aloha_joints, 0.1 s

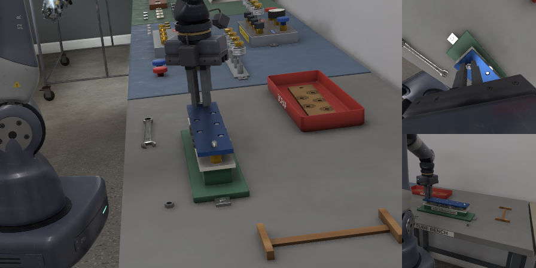R joints -28 13 99 0 67 131, 374 170 87, 1 0 -100, 98 -21 1, 12. Torso joints 399. Base. Camera 620 -1034 454, -19 92 -34, 98 17 -9
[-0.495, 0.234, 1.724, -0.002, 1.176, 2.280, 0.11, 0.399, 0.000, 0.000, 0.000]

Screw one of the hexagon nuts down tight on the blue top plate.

[-0.494, 0.235, 1.724, 0.002, 1.173, 2.748, 0.00, 0.399, 0.000, 0.000, 0.000]
